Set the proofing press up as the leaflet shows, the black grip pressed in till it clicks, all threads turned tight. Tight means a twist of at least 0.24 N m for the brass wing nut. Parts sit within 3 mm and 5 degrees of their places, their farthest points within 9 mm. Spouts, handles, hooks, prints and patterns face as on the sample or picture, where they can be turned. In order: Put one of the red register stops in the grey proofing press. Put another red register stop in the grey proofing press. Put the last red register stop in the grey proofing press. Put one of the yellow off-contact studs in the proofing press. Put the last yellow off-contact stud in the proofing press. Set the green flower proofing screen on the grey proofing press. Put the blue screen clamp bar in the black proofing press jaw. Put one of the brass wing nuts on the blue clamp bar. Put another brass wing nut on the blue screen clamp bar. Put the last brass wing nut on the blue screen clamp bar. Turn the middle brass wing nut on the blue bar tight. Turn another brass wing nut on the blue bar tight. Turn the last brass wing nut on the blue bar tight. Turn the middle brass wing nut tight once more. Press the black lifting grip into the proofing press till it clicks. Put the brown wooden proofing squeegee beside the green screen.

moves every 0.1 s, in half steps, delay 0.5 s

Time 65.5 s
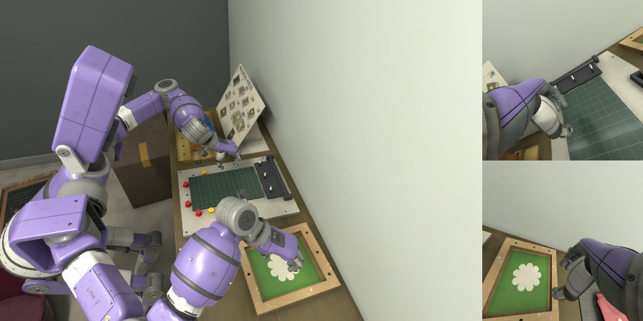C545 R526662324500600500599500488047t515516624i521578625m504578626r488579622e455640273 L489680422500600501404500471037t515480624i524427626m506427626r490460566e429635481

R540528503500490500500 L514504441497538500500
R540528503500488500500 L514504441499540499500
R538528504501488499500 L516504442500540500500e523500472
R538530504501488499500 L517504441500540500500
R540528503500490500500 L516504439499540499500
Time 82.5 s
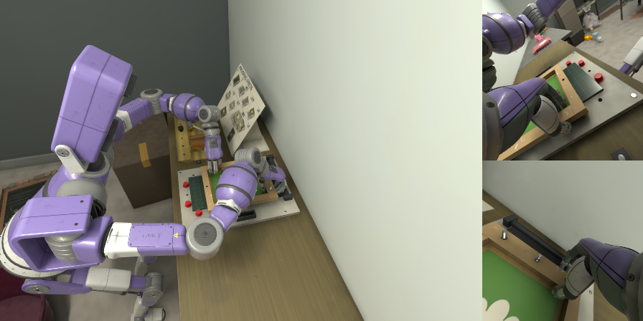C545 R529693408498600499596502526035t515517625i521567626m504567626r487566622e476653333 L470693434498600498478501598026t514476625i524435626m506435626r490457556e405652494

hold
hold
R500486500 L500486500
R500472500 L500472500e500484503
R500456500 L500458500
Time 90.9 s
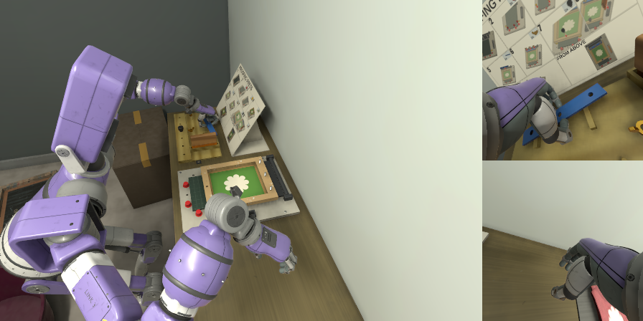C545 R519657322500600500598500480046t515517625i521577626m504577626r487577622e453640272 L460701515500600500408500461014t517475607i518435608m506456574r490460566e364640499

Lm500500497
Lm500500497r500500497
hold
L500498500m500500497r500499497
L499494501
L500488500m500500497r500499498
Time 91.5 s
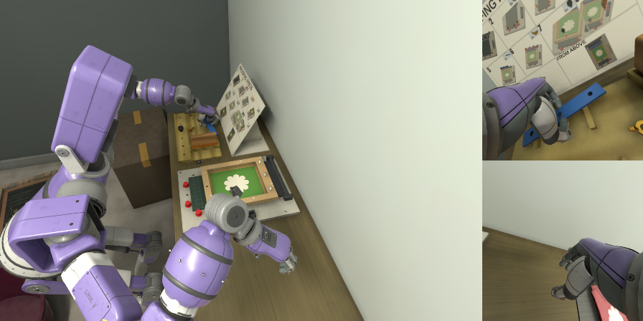C545 R519657322500600500598500480046t515517625i521577626m504577626r487577622e453640272 L460701515500600500408500461012t518473607i517436608m506456570r490460562e364640499

L500480500
L500472500m500499498r500499499
L500468500
L500478500
Lr500499499
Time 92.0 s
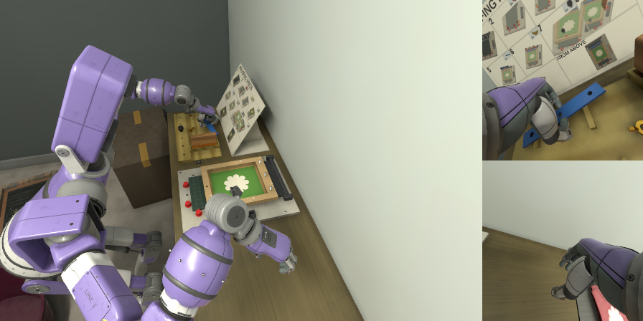C545 R519657322500600500598500480046t515517625i521577626m504577626r487577622e453640272 L460700515500600500408500461012t518473607i517436608m506456565r490459558e363640499

hold
hold
L501482499
L501466496
L504452490
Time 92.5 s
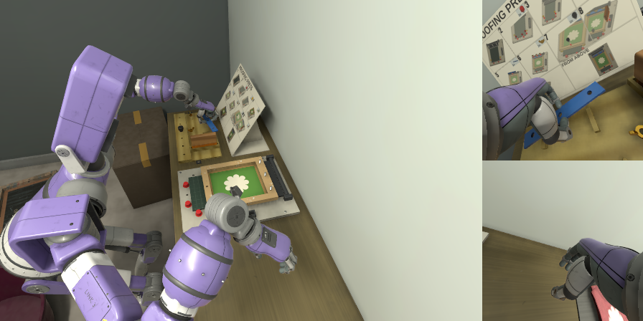C545 R519657322500600500598500480046t515517625i521577626m504577626r487577622e453640272 L460695515500600500408500461012t518473607i517436608m506455563r490458557e363639499

L510442482
L518438465500502500500
L528438449500504500500
L537444429500506503500
L545448415500506503500
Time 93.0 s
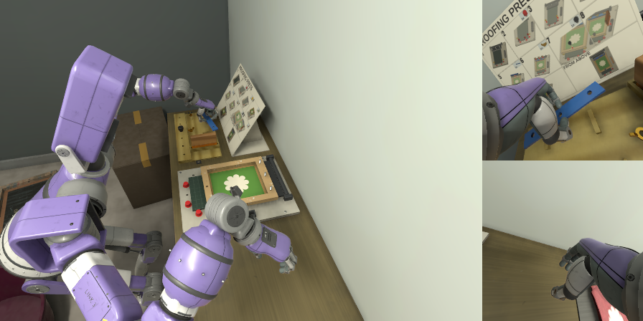C545 R519657322500600500598500480046t515517625i521577626m504577626r487577622e453640272 L460691515500600500408500461012t518473607i517436608m506455563r490457556e363639499

L548456407500506500500
L550456405500506500500
L551458404500506500500e589504493
L551458404500506500500e592496488
L551458404500508500500e591496483
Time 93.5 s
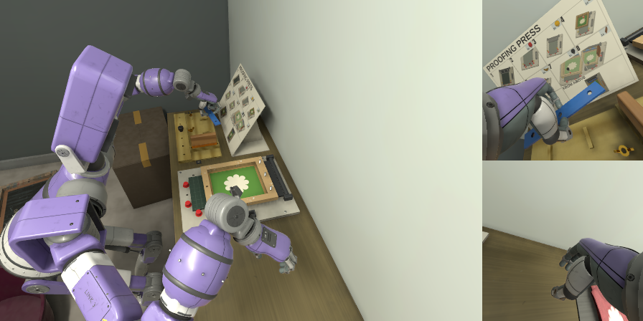C545 R519657322500600500598500480046t515517625i521577626m504577626r487577622e453640272 L467676502499600500407499464012t518473607i517436608m506455563r490457556e373641500

L550460405500508500500e598492473
L554468404501506501500e598492468
L558476405500506500500
L565492407500508500500t499486493
L570502411500508500500
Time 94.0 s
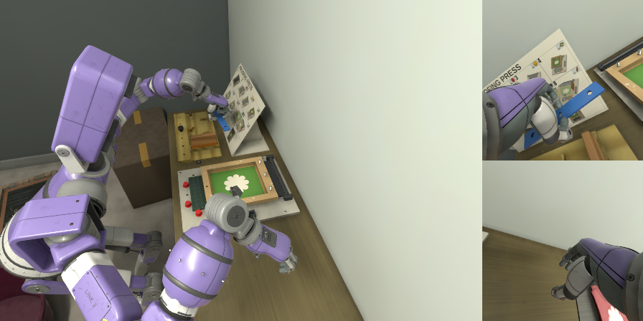C545 R519656322500600500598500480046t515517625i521577626m504577626r487577622e453640272 L480665478499600500405499468012t518473607i517436608m506455563r490457556e395642498

L571516415500506500500
L572524417500506500500
L572530420500506500500e568502438
L574532421500506500500e562502435
L571538427501506499500e555510434
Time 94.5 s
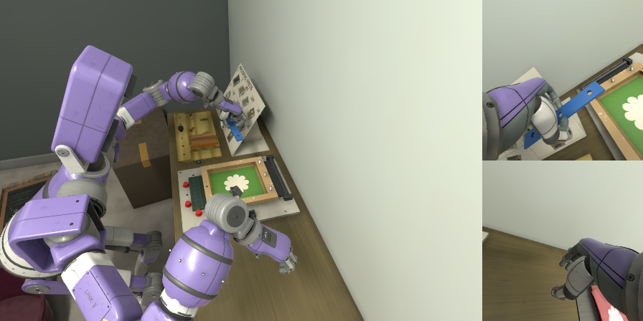C545 R519657322500600500598500480046t515517625i521577626m504577626r487577622e453640272 L496659453498600501403499475012t518473607i517436609m506455563r490457556e420641488

L562548435501506499500e545516441
L547556451
L533564468499502499500
L518560484499502499500
L509554492
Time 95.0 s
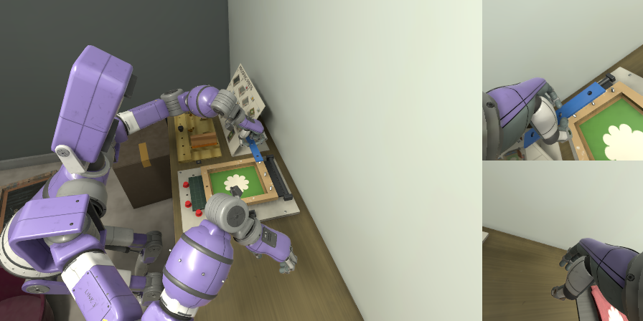C545 R519657322500600500598500480046t515517625i521577626m504577626r487577622e453640272 L515666432497600501402497480012t518473607i517436609m506455563r490457556e439642471

L503540497
L500530500
L500516500
hold
hold
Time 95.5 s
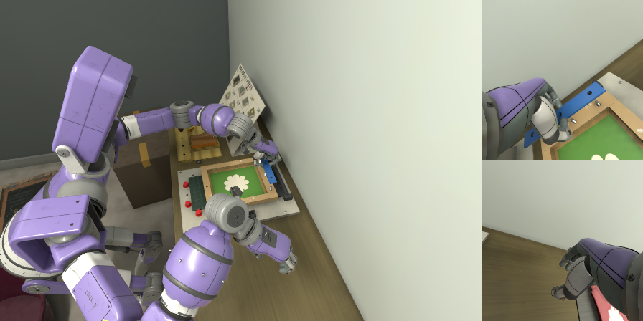C545 R519657322500600500598500480046t515517625i521577626m504577626r487577622e453641272 L525683422497600501402498483012t518473607i517436609m506455563r490457556e443649463

hold
hold
hold
L499496501
hold
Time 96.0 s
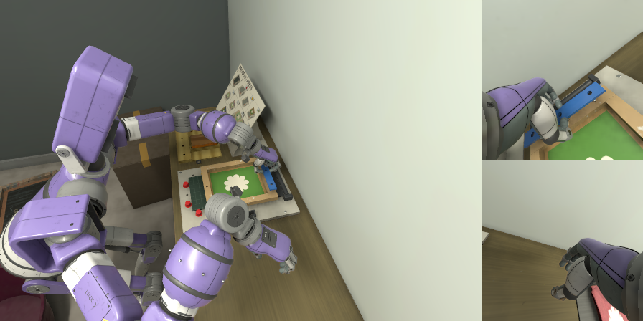C545 R519657322500600500598500480046t515517625i521577626m504577626r487577622e453641272 L525687422498600501402498483012t518473607i517436609m506455563r490457556e443652463

hold
hold
L500504500501498499500
L500510497503496500500
L500514497
L499512499
L499508501
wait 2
Lt498486493i503517490
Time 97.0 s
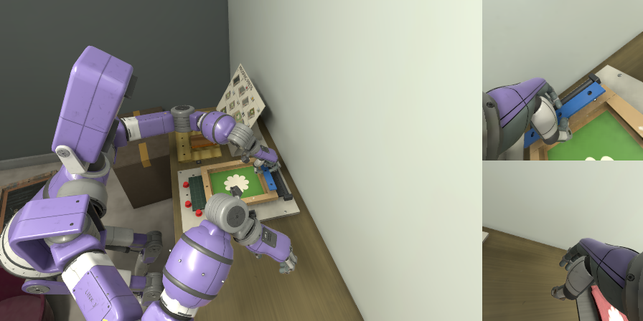C545 R519657322500600500598500480046t515517625i521577626m504577626r487577622e453641272 L525689422498600502402498481012t518473607i517436609m506455563r490457556e443652462

L500500500
L500506500
L500512500
L500514500
L501512499
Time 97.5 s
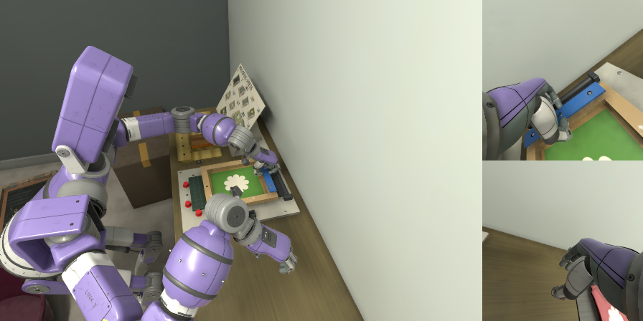C545 R519657322500600500598500480046t515517625i521577626m504577626r487577622e453641272 L525690422498600502402498481012t517473607i517436609m506455563r490457556e443653463

L500508500
hold
hold
L500504500t499488495i503515492
Lt500494498i502507497
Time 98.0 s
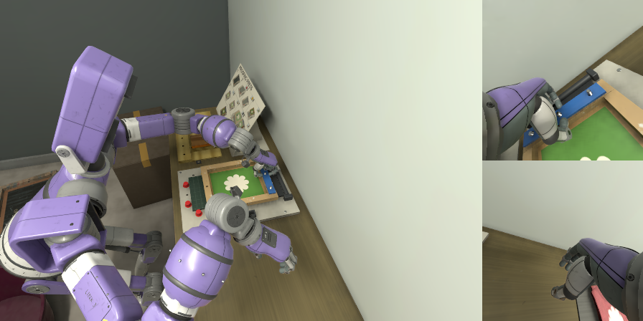C545 R519657322500600500598500480046t515517625i521577626m504577626r487577622e453641272 L525693422498600502402498481012t517473607i517436609m506455563r490457556e443655463

Lt500501500i500500501
Li500499500
Lt499502499i499498500
Lt499502499i499497500
Lt499504500i499495500
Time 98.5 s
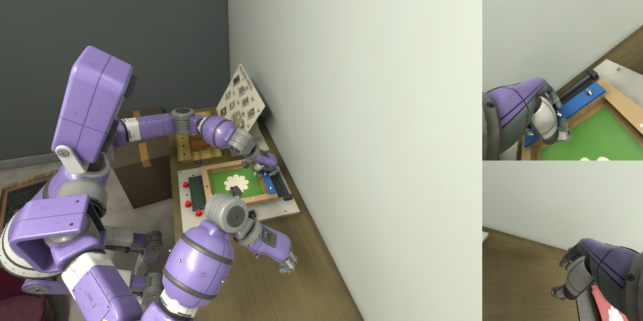C545 R519657322500600500598500480046t515517625i521577626m504577626r487577622e453641272 L525693422498600502402499481012t517472607i518436608m506455563r490457556e443655463

Lt500508500i499490500m500501505r500502504
Lt500505500i498489500m500500506r500503506
Lt500502500i499493500m500500506r500502508
Lt500499500i500499500m500500506
Li500502500m500501505r500500504
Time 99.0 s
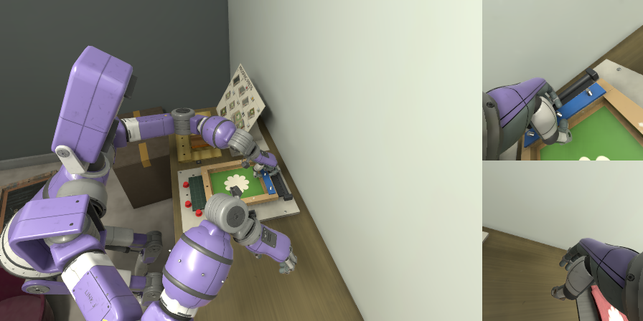C545 R519657322500600500598500480046t515517625i521577626m504577626r487577622e453641272 L525694422498600502402498481018t516477607i517433607m506455563r490457556e443655463

hold
Li500502500m500500502
Li500501500r500500501
hold
Lm500500501
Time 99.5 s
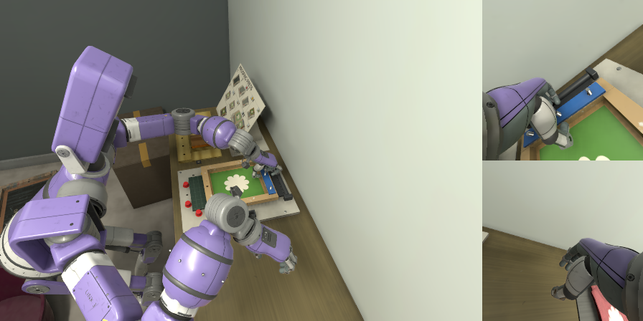C545 R519657322500600500598500480046t515517625i521577626m504577626r487577622e453641272 L525694422498600502402498481025t516480607i516425608m506456572r490460564e443655463

hold
hold
L500502497
Le499494501
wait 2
L496482504t501496500i501504500
L487464510t500497499i500502499m500500499
L465458532t501493498i501506498m500500497r500500498
L442466555t501488496i502510496r500500497
L425474572499502499500t500498501i500502501m500500501r500500501
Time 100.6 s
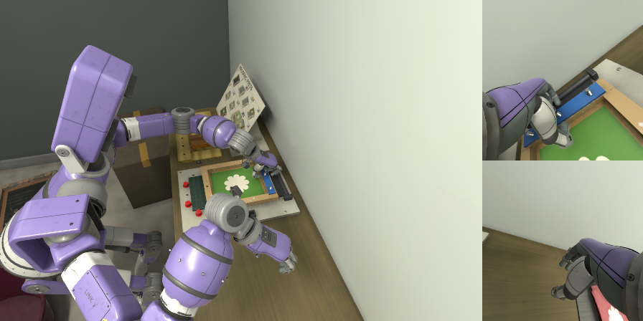C545 R519656322500600500598500480046t515517625i521577626m504577626r487577622e453640272 L525694422498600502402498481024t516480607i516426608m506456574r490460566e443654463

L419480575t500499500i500502500m500500501r500500501e425492583
L416480578t500505502i499496502m500500502r500500502e418488579
L416478578e415486570
L415480579499502501500e406488565
L418480576i500499501e402486558
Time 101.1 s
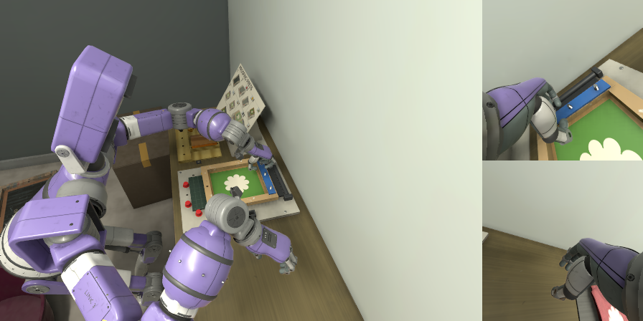C545 R519657322500600500598500480046t515517625i521577626m504577626r487577622e453640272 L514685431499600502402499482009t517470604i518436605m506456572r490460564e434652474

L416480578e392484553
L416480578e390480545
L418482576500502500500
L418486576
L414494578499502501500
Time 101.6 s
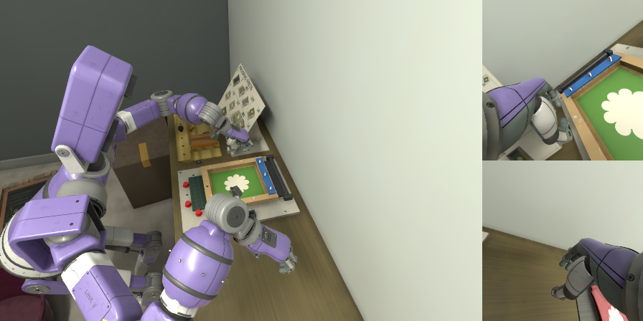C545 R519656322500600500598500481046t515517625i521577626m504577626r487577622e453640272 L492680451499600501401500483015t517474606i517432607m506456574r490460566e411649492

L415508576
L425532569
L433554561
L448570547499502499500
L463574531
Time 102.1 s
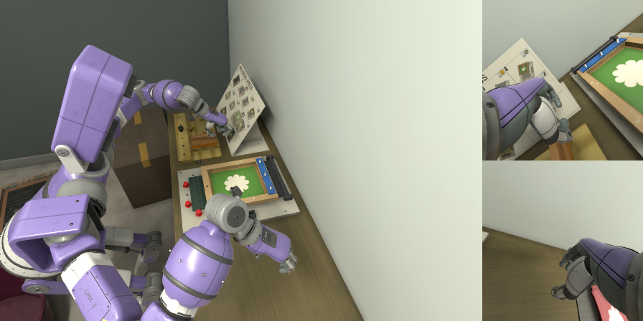C545 R519657322500600500598500480046t515517625i521577626m504577626r487577622e453640272 L472676469500600501401500484015t517474606i517431608m506456574r490460566e380643500

L480564517
L491552508
L497528503
L500510500
hold
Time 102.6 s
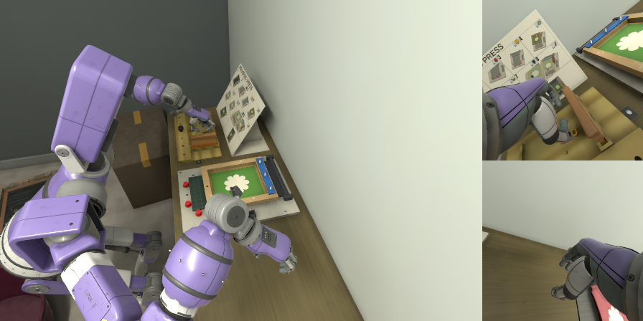C545 R519657322500600500598500480046t515517625i521577626m504577626r487577622e453640272 L455688484500600500401500485015t517474606i517431608m506456574r490460566e357636498

hold
L500512500
L500524500500502500500
L499530501
L500524500
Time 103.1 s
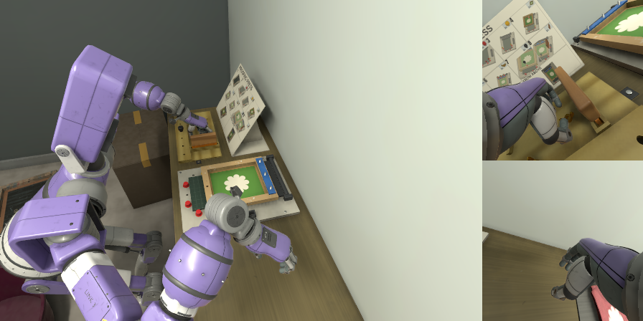C545 R519657322500600500598500480046t515517625i521577626m504577626r487577622e453640272 L453697486500600500401500485015t517474606i517431608m506456574r490460566e356635497

L499516499
hold
hold
hold
hold
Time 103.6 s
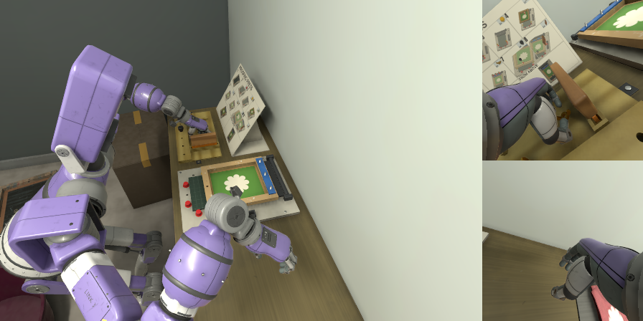C545 R519657322500600500598500480046t515517625i521577626m504577626r487577622e453640272 L453702486500600500401500486015t517474606i517431608m506456574r490460566e357636498

hold
L500498503
hold
L501500501
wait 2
Lt500497500i500503500
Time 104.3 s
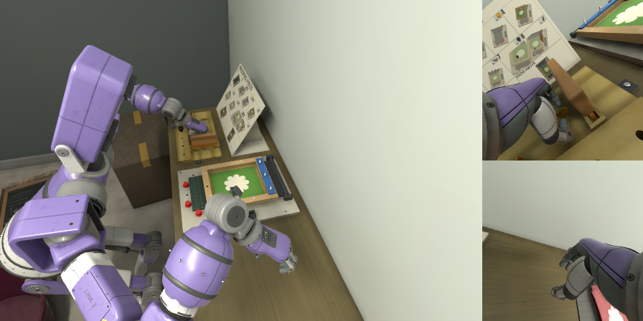C545 R519657322500600500598500480046t515517625i521577626m504577626r487577622e453640272 L452703486500600500401500486015t517474606i517431608m506456574r490460566e357636498

Lt500495500i500505500
Li500505500
Li501505500
Li501505500
Lt501499500i501505500
Lt500498500i500505500
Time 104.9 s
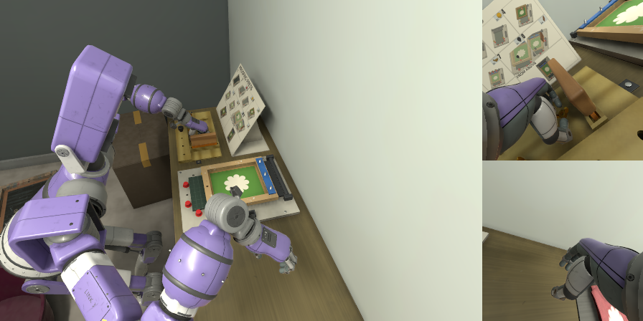C545 R519657322500600500598500480046t515517625i521577626m504577626r487577622e453640272 L453703486500600500401500486012t517472606i517434608m506456574r490460566e357636498

Lt500499500i500501500
Lt500499499i500502498m500500499r500500499
Lt501496498i501504497m500500497r500500497
Lt501495497i501506496
Li501505498m500500497r500500497
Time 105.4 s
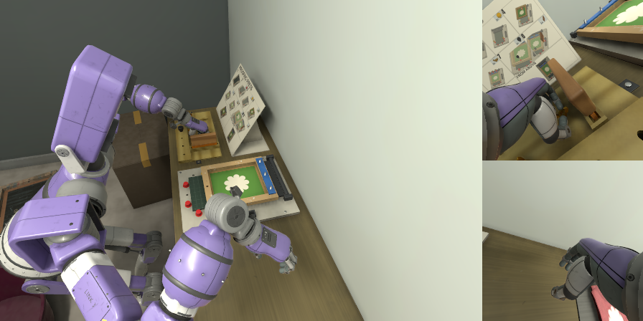C545 R519657322500600500598500480046t515517625i521577626m504577626r487577622e453640272 L453703486500600500401500486006t518469606i518441608m506456574r490460566e357636498

Lt500495498i501507497m500500497r500500497
Lt499497499i501505498m500500497
Lt499499500i501504499m500500497r500500497
L500496500i501504498m500500497r500499498
L500478500e496502499
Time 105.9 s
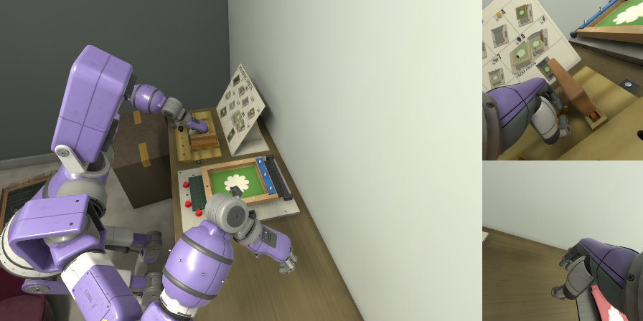C545 R519657322500600500598500480046t515517625i521577626m504577626r487577622e453640272 L453703486500600500401500486004t518467606i518441608m506456571r490460563e357636498

L500454500r500499499e492502497
L500426500
L504406496
L518406479
L537420458
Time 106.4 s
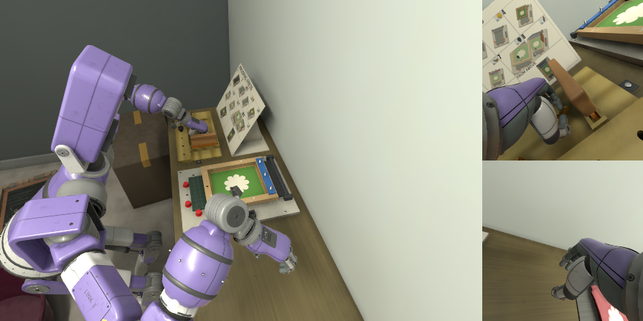C545 R519657322500600500598500480046t515517625i521577626m504577626r487577622e453640272 L453701486500600500401500486004t518467606i518441608m507456567r490459559e357636498

L557450438t499498498i500505498
L570480425t499499499i500504499
L575500420
L577506418i501504498e622532495
L577508418500500500500r500500501e620526485
